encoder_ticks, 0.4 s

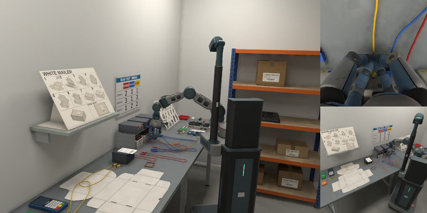R joints -13 -62 52 71 1 54 -31, 350 521 39, 2 4 -100, -27 96 3, 0, tips 0 -8 158, 9 0 158, 0 8 158, -8 0 158. Torso joints 583. Base. Camera -1760 816 731, 97 -15 -20, -15 -99 3
1898,1337,2639,2860,2061,2663,1696,0,0,-8,158,9,0,158,0,8,158,-8,0,158,583,0,0,2048

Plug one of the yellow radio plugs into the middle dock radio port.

1905,1329,2630,2866,2065,2651,1693,0,0,29,126,-42,0,104,0,-41,104,43,0,103,583,0,0,2048
